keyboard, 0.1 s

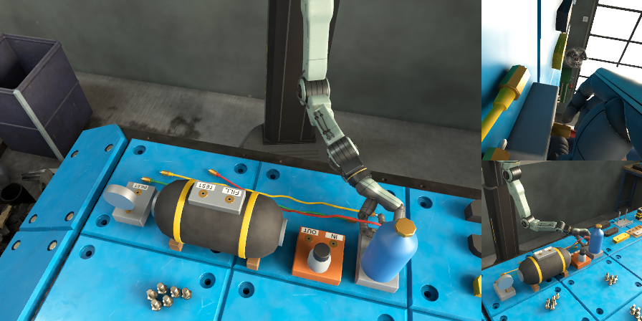R 347 936 429, -16 45 -88, 95 -17 -26, 12, tips 22 34 129, 23 78 130, 8 53 89, -14 48 79. Base. Camera 1790, -2 80 60, 100 3 0

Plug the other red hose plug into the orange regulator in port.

> r3 w3
